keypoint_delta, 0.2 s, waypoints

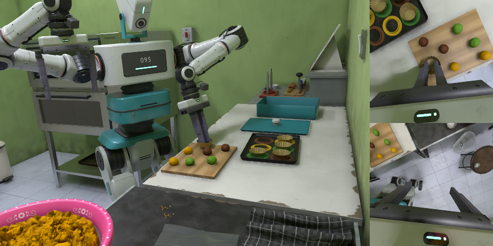R -352 145 931, 0 100 0, -83 0 -56, 128. L 48 394 1122, 22 96 -19, -66 0 -75, 19. Base. Camera 438, -2 28 96, 100 7 0

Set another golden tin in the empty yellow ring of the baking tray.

R500500500 L500509501498500495504500502 B500500500
